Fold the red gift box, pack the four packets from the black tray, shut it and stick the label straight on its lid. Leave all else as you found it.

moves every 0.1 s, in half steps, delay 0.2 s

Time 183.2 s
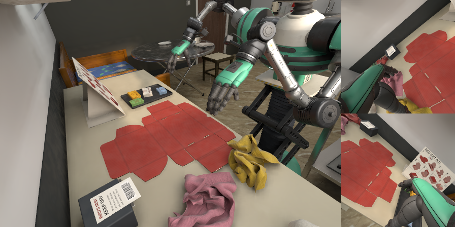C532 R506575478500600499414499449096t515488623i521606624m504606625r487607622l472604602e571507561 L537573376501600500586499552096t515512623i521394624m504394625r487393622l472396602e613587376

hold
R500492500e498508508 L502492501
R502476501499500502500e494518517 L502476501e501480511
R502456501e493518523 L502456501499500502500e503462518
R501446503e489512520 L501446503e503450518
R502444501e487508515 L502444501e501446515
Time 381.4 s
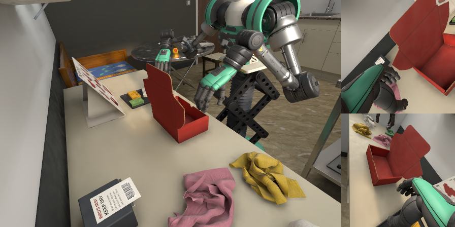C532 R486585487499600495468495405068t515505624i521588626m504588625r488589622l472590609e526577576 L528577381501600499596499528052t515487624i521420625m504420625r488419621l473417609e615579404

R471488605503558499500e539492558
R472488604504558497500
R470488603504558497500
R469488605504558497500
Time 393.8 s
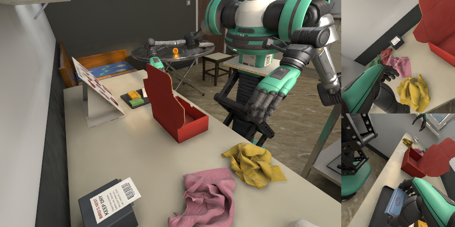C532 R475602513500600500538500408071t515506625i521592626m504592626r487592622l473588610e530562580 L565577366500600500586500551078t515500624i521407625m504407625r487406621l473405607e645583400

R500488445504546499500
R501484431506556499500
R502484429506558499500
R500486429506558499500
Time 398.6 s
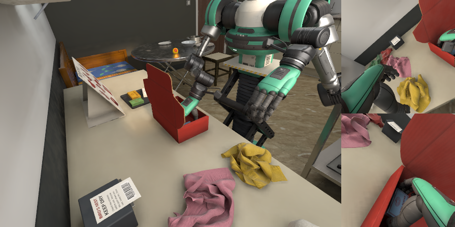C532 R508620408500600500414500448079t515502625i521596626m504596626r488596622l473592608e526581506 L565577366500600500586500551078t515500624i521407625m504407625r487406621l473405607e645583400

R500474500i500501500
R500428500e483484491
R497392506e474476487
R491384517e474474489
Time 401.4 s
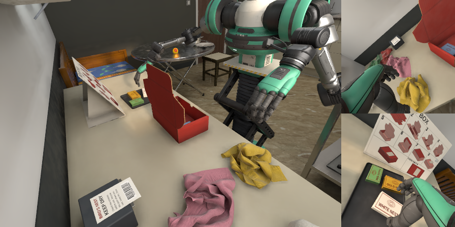C532 R450605508500600500403500477072t515503625i521590626m504590626r488591622l473589609e527555582 L565577366500600500586500551078t515500624i521407625m504407625r487406621l473405607e645583400

hold
R500534498
R499566496500498500500
R501570496
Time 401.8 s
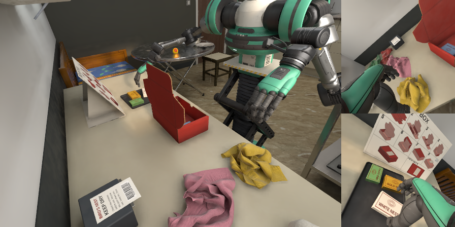C532 R450606508500600500403500477072t515503625i521590626m504590626r488591622l473589609e527556582 L565577366500600500586500551078t515500624i521407625m504407625r487406621l473405607e645583400

R500550498
R500526500
R500510500
R500500500
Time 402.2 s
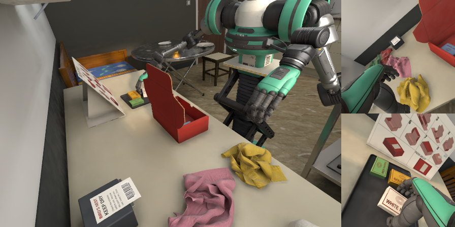C532 R451619508500600500403500476072t515503625i521590626m504590626r488591622l473589609e529561580 L564577366500600500586500551078t515500624i521407625m504407625r487406621l473405607e645583400

Rt500502500i500498500m500497500r500498500l499499500
Rt500504500i500496500m500495500r500495500l499497500
Rt500504500i500496500m500495500l499498500
Rt500504500i500496500m500495500r499495500l500501499
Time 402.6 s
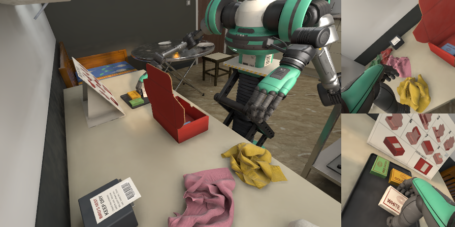C532 R450619508500600500403500476070t515504625i521589625m504589626r488590622l473587610e529562579 L565577366500600500586500551078t515500624i521407625m504407625r487406621l473405607e645583400

Rt500504500i500495500m500495500r499495500
Rt500504500i500495500m500495500r500495500l499503498
Rt500504500i500495500m500495500r500495500l499508498
Rt500504500i500495500m500494500r500495500
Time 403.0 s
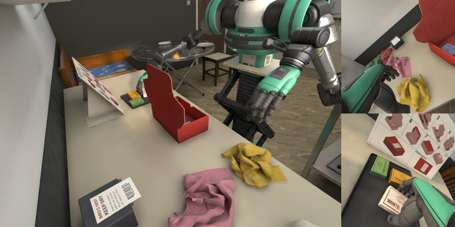C532 R450619508500600500403500476058t515509625i521583625m504582626r487583622l474583611e529562579 L565577366500600500586500551078t515500624i521407625m504407625r487406621l473405607e645583400

Rt500499500i500495500m500499500r500495500
Rt499500500i500499500m500499500r500494500
Rt500506500i500499500m500498499r500496500
Rt500512499i500498499m500497499r500499500
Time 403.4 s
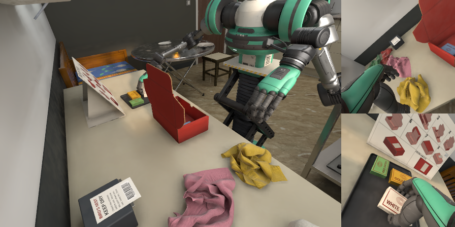C532 R450619508500600500403500476054t515509625i521578626m504579626r487577622l473590609e529562579 L565577366500600500586500551078t515500624i521407625m504407625r487406621l473405607e645583400

R500494500t500514499i500495499m500497499r500498499
R500466500t500512499m500497499
R500434500t500512499i500493500m500495499
R500416500
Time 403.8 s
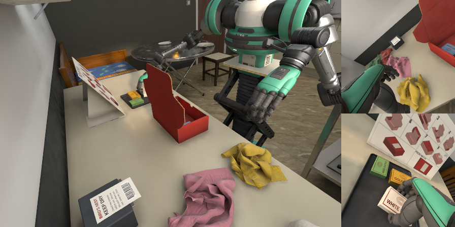C532 R450618508500600500403500476052t516511624i521578625m504578625r487577622l473590609e529562579 L565577366500600500586500551078t515500624i521407625m504407625r487406621l473405607e645583400

R500420500
R500450500t499512499i500494499
R500482500
hold
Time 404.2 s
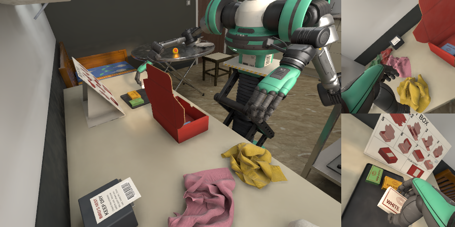C532 R450604508500600500403500476051t516511624i521578626m504577625r487577621l472591609e527556582 L565577366500600500586500551078t515500624i521407625m504407625r487406621l473405607e645583400

hold
R522490459503492496500
R547480417503484493500
R557476395504480489500
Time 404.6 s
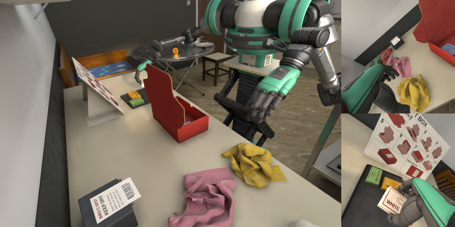C532 R451602508500600500403500476051t516511624i521577625m504577625r487577621l472591609e526555582 L565577366500600500586500551078t515500624i521407625m504407625r487406621l473405607e645583400

R557478395504480489500
R557476395504480489500
R557476397504480489500
R557478397502480490500
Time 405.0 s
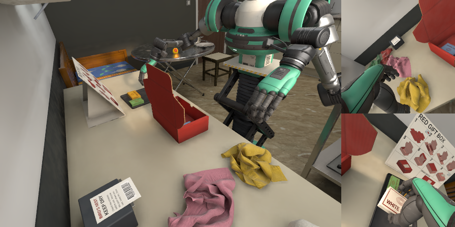C532 R463597486508600504407509463051t516511624i521577625m504577625r487577621l472591609e519561572 L565577366500600500586500551078t515500624i521407625m504407625r487406621l473405607e645583400

R559482397501482494500
R561486398498488500500
R559490397497492504500
R559494397495496507500
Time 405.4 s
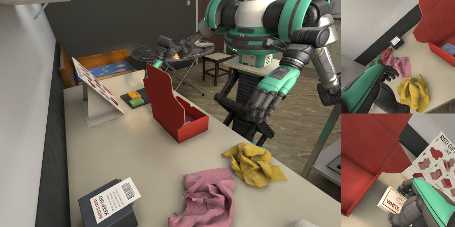C532 R473594468512599507413514452051t516511624i521577625m504577625r487577621l472591609e513569553 L564577366500600500586500551078t515500624i521407625m504407625r487406621l473405607e645583400

R560498400492500511500
R560508400489500512500
R557520405491500513500e514516429
R543554427494500509500e519518455
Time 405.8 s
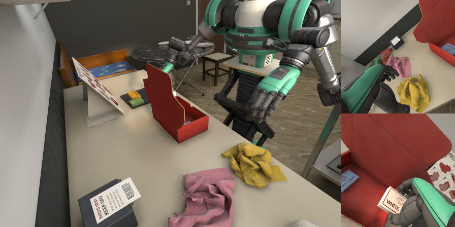C532 R485593446507600505414509449051t516511624i521577625m504577625r487577621l472591609e512574535 L565577366500600500586500551078t515500624i521407625m504407625r487406621l473405607e645583400

R528584452495500507500e525522485
R514598480
R505590495
R500574502
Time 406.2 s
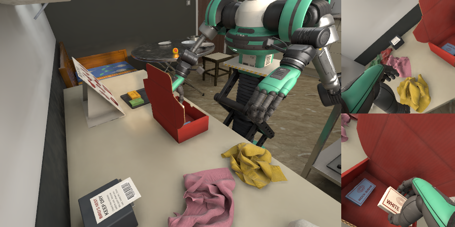C532 R495606429500600501414500449051t516511624i521577625m504577625r487577621l472591609e516578525 L565577366500600500586500551078t515500624i521407625m504407625r487406621l473405607e645583400

R500556502
R498530502
R500510502
hold
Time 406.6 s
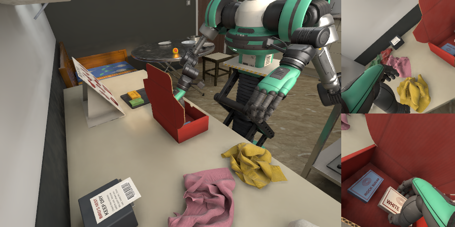C532 R495619429500600500414500449051t516511624i521577625m504577625r487577621l472591609e520581527 L565577366500600500586500551078t515500624i521407625m504407625r487406621l473405607e645583400

hold
Rt498509499i500496499m500497499r501498500
Rt499503500i500499500m500499500r500499500
Rt500499500i500501500m500501500r500501500
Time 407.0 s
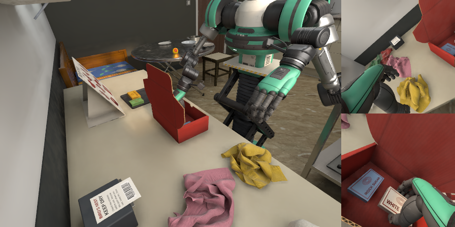C532 R495620429500600500414500449051t516511624i521577625m504577625r487577621l472591609e521581527 L565577366500600500586500551078t515500624i521407625m504407625r487406621l473405607e645583400

Ri500501500m500501500l500501499
Rt500499500i500502500m500502500r500502500l500502499
Rt500498500i500503500m500503500r500503500l500504499
Rt500495500i500507500m500507500r500507500l499507498
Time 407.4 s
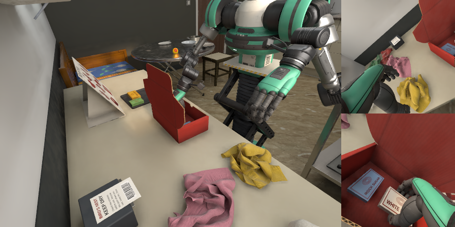C532 R495620429500600500414500449055t515509624i521579625m504579625r487578622l473590609e521581527 L565577366500600500586500551078t515500624i521407625m504407625r487406621l473405607e645583400

Rt500496500r500508500l499505498
Rt500499500l500501500
Rt500502500l500499501
R500492500m500501500l500498501
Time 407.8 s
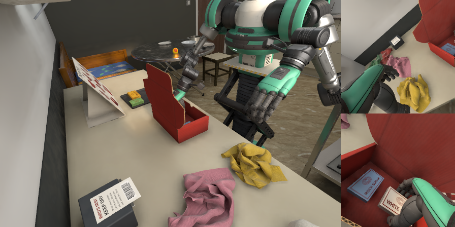C532 R495620429500600500414500449065t515505625i521586625m504585625r487586622l472594607e521581527 L565577366500600500586500551078t515500624i521407625m504407625r487406621l473405607e645583400

R500454500l500496501
R500412502l500497501
R495390507e470476486
R490394518503500496500t500497500i500503500m500503500r500503500l500501500e467472492
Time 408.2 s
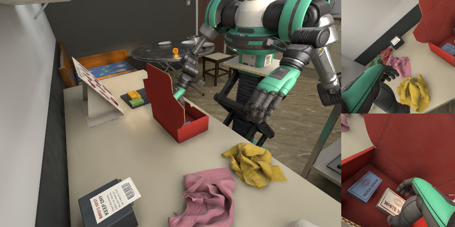C532 R495614429500600500414500449064t515507625i521586625m504586625r487587622l472590609e520581527 L565577366500600500586500551078t515500624i521407625m504407625r487406621l473405607e645583400

R473416546505500493500t500496500i500504500m500504500r500504500l500503499
R458444571506500491500l500502499
R448474592508500489500
R444492597509500487500
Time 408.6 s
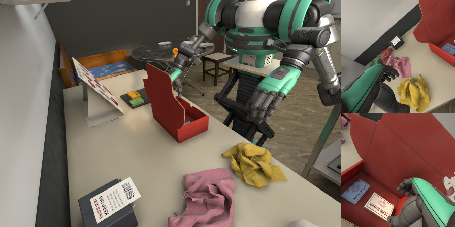C532 R491595436503600501414503449070t515504625i521589625m504589625r487590622l472592608e514576527 L565577366500600500586500551078t515500624i521407625m504407625r487406621l473405607e645583400

R441502596509500487500
R437502594506500489500
R431504591
R426506586502500498500
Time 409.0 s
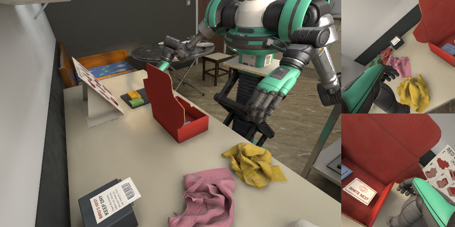C532 R480593456511599506415513449072t515503625i521590625m504590625r487591622l473589609e512572542 L565577366500600500586500551078t515500624i521407625m504407625r487406621l473405607e645583400

R422508578499500504500e502468565
R416510573497500506500
R415510571497500507500
R413510571496500509500
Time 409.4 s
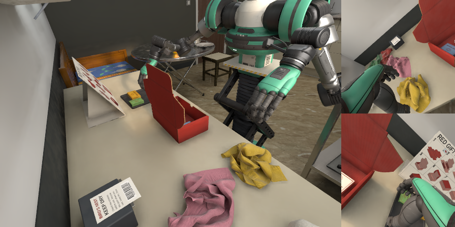C532 R464594473511599506415513449072t515503625i521590625m504590625r487591622l473588609e512566556 L565577366500600501586500551078t515500624i521407625m504407625r487406621l473405607e645583400

R415510571496500509500
R415512571494500509500
R415516569494502509500
R422522564494502509500
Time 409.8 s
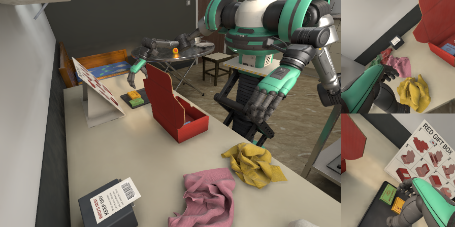C532 R446596488505600503414506449072t515503625i521590625m504590625r487591622l473588609e514561565 L565577366500600500586500551078t515500624i521407625m504407625r487406621l473405607e645583400

R446538547
R471548525499500504500
R488536508
R498514502
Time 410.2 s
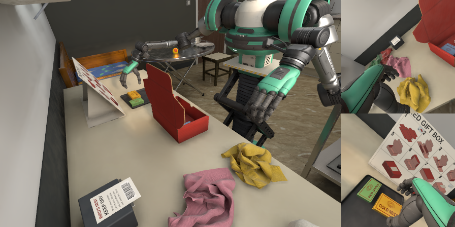C532 R432602499501600500414501449072t515503625i521590625m504590625r487591622l473588609e515560568 L565577366500600500586500551078t515500624i521407625m504407625r487406621l473405607e645583400

hold
hold
R501534496
R501566494500498500500
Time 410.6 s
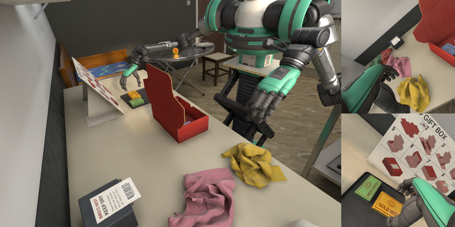C532 R431605500500600500414500449072t515503625i521590625m504590625r487591622l473588609e516561568 L565577366500600500586500551078t515500624i521407625m504407625r487406621l473405607e645583400

R503572494
R500550498
R502528498
hold
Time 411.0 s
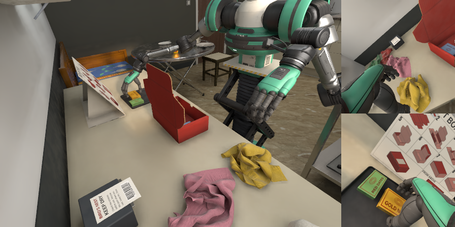C532 R431617499500600500414500448072t515503625i521590625m504590625r487591622l473588609e517564566 L564577366500600500586500551078t515500624i521407625m504407625r487406621l473405607e645583400

R500500500
Rt500502500i500496500m500497500r500497500l499500500
Rt500505500i500494500m500495500r500495500l499497500
Ri500494500m500495500r500495500l500498500
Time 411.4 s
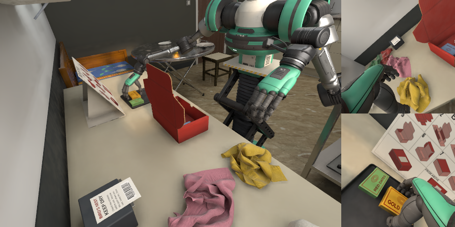C532 R431619499500600500414500448072t515503625i521590625m504590625r487591622l473588609e517566565 L565577366500600500586500551078t515500624i521407625m504407625r487406621l473405607e645583400

Rt500504500i500495500m500495500r500495500l500500499
Rt500504500i500495500m500495500r500495500l499503498
Rt500504500i500495500m500495500r500495500l499504498
Rt500504500i500495500m500495500r500495500l499508498
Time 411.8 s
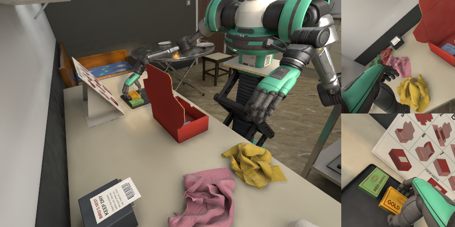C532 R431619499500600500414500448061t515508625i521583625m504584625r487585622l474582611e517566565 L565577366500600500586500551078t515500624i521407625m504407625r487406621l473405607e645583400

Rt500504500i500500501m500495500r500495500
Rt500499500i500501500m500495500r500495500
Rt500504500i500498500m500500499r500498500
Rt500510499i500495499m500500499
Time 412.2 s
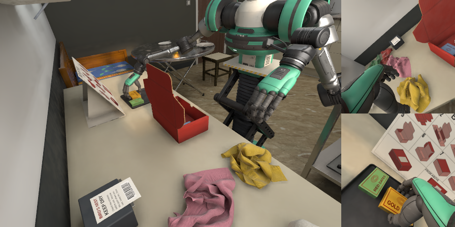C532 R431619499500600500414500448054t516510625i521580626m504578625r487578622l473589609e517566565 L565577366500600500586500551078t515500624i521407625m504407625r487406621l473405607e645583400

Rt500515498i500494499m500499499
R500494500t499513499
R500464500i500493499m500496500
R500432500
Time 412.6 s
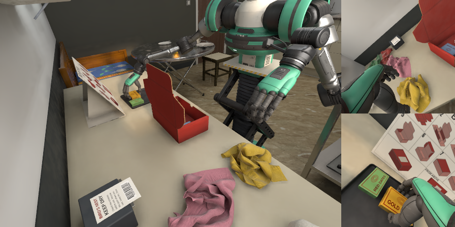C532 R431619499500600500414500448052t516512624i521579625m504579625r487578622l472590609e517566565 L565577366500600500586500551078t515500624i521407625m504407625r487406621l473405607e645583400

R500416502
R500422500
R500448500
hold
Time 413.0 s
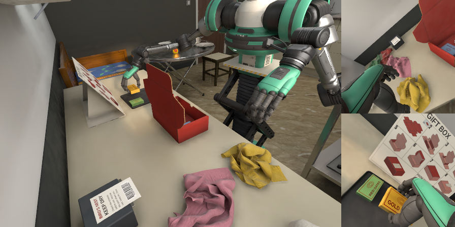C532 R431606499500600500414500448051t515512624i521578625m504579625r487578622l472590609e516562567 L565577366500600500586500551078t515500624i521407625m504407625r487406621l473405607e645583400

hold
hold
R536492470503500496500
R573484441503500493500
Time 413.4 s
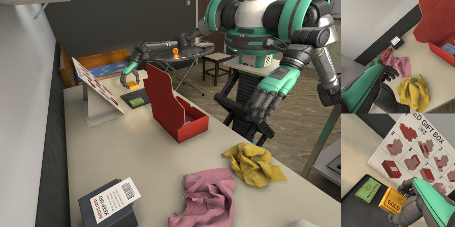C532 R431602499500600500414500448051t515512624i521578625m504579625r487578622l472590609e515560568 L565577366500600500586500551078t515500624i521407625m504407625r487406621l473405607e645583400

R594480425506500491500
R594478425506502491500
R592480426506500491500
R590480426504500491500
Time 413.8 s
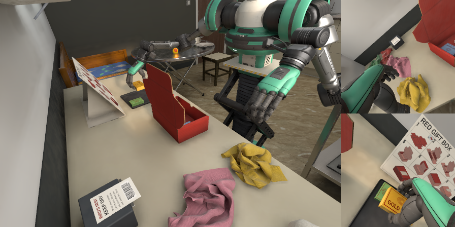C532 R446599487505600503414506449051t515512624i521578625m504579625r487578622l472590609e515562566 L565577366500600500586500551078t515500624i521407625m504407625r487406621l473405607e645583400

R590480426504500491500
R590482424504500491500
R585484417503500494500
R580488412500500500500
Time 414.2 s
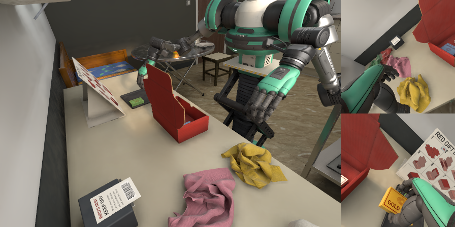C532 R465595472511599506415513449051t515512624i521578625m504579625r487578622l472590609e513566558 L564577366500600500586500551078t515500624i521407625m504407625r487406621l473405607e645583400

R571492406497500506500
R566496401494500509500
R563498398492500511500e503516419
R560504400491500513500
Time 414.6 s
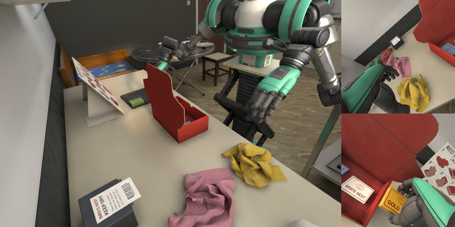C532 R481593453510599506415511449051t515512624i521578625m504579625r487578622l472590609e512572543 L565577366500600500586500551078t515500624i521407625m504407625r487406621l473405607e645583400

R552530410492500511500
R543560427494498509500
R524580458
R509584485498500502500
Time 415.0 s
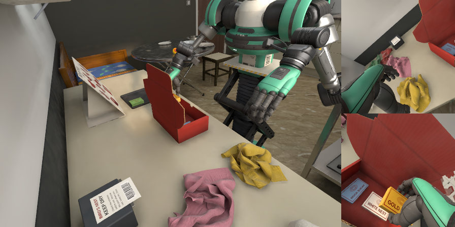C532 R492597433502600501414502449051t515512624i521578625m504579625r487578622l472590609e514576527 L565577366500600500586500551078t515500624i521407625m504407625r487406621l473405607e645583400

R502574500
R499554504
R500530502
hold
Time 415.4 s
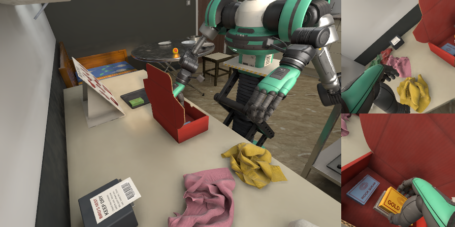C532 R494612429501600500414501449051t515512624i521578625m504579625r487578622l472590609e519580526 L565577366500600500586500551078t515500624i521407625m504407625r487406621l473405607e645583400

hold
hold
Rt500506500i500497500m500498500
Rt501500500i500499500m500499500r500499500
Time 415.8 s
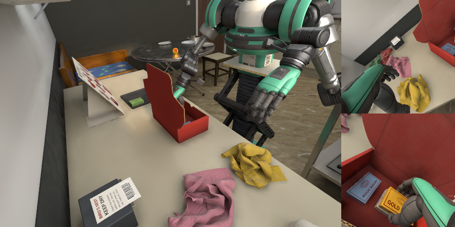C532 R494615429500600500414500449051t515512624i521578625m504579625r487579622l472590609e520581527 L565577366500600500586500551078t515500624i521407625m504407625r487406621l473405607e645583400

Rt500499500i500501500m500501500r500501500l500501500
Rt500499500i500502500m500502500r500502500l500502499
Rt500498500i500503500m500503500r500503500l500503499
Rt500498500i500503500m500503500r500504500l500504499
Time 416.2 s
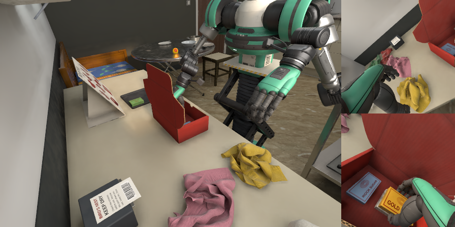C532 R494615429500600500414500449054t515510624i521579625m504579625r487579622l472590609e520581527 L565577366500600500586500551078t515500624i521407625m504407625r487406621l473405607e645583400

Rt500496500i500505500m500505500r500507500l500505498
Rt500498500r500505500l500502499
Rm500503500l500501500
Ri500501500l500499500
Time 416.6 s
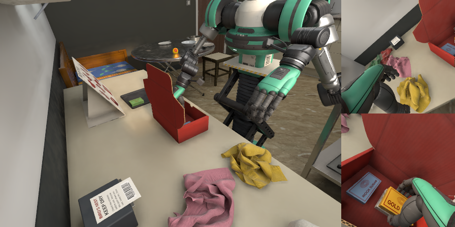C532 R494616429500600500414500449062t515507624i521584625m504584625r487585622l473593608e520581527 L565577366500600500586500551078t515500624i521407625m504407625r487406621l473405607e645583400

R498474500l499499501e488492498
R498428502l500497501e478482490
R493400513t500495500i500506500m500506500r500506500l500502499
R482398531503500496500t500490500i500511500m500511500r500511500l500508497
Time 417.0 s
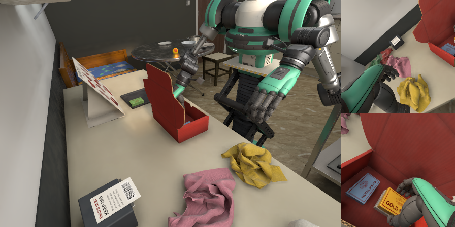C532 R494612429500600500414500449064t515507624i521586625m504586625r487586622l472591608e519580527 L565577366500600500586500551078t515500624i521407625m504407625r487406621l473405607e645583400

R466424559505500493500t500488500i500510500m500512500r500512500l500509496
R451458582506500489500i500508500
R442486597509500487500l500502499
R440496600509500487500
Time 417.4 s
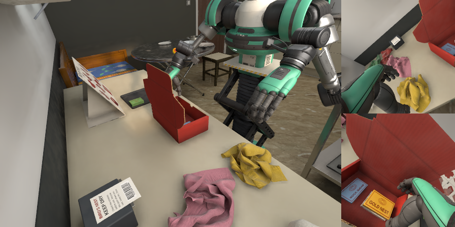C532 R490594438503600502414504449087t515495625i521597625m504598626r487598622l473597606e514576528 L565577366500600501586500551078t515500624i521407625m504407625r487406621l473405607e645583400

R434500597509498487500e489470577
R426500587506496489500
R412500575505492493500
R403502561505490497500
